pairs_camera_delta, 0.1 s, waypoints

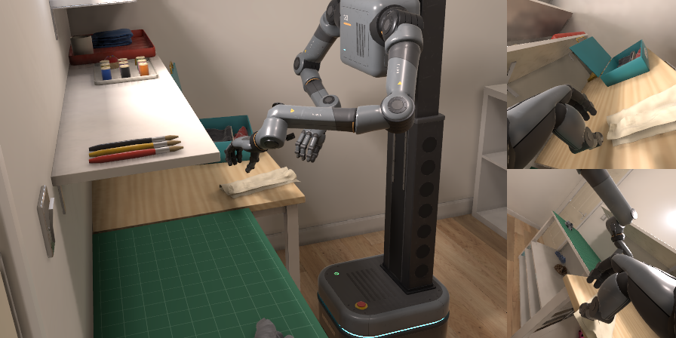R 195 -40 1966, -25 97 6, -47 -6 -88, 40, tips 16 19 123, 26 75 125, 6 75 125, -15 75 121. L -34 -15 1828, -19 77 61, 65 56 -51, 34, tips 17 -22 123, 26 -72 125, 6 -72 125, -15 -72 121. Base. Camera 1581, -6 -92 -38

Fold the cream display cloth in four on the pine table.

R: position x=+2 y=-1 z=+8 rotation rx=-4.1 ry=+3.7 rz=+4.8 grip=+2 thumb thumb_x=+0 thumb_y=-2 thumb_z=+0 index index_x=+0 index_y=+0 index_z=+0 middle middle_x=+0 middle_y=+2 middle_z=+0 ring ring_x=+0 ring_y=-1 ring_z=+0 | L: position x=+1 y=-4 z=+0 rotation rx=-0.9 ry=-0.7 rz=-0.9 grip=+1 thumb thumb_x=-1 thumb_y=+0 thumb_z=+0 index index_x=+0 index_y=+1 index_z=+0 middle middle_x=+0 middle_y=+1 middle_z=+0 ring ring_x=+0 ring_y=+0 ring_z=+0 | base forward=+0 left=+0 turn_left=-0.1
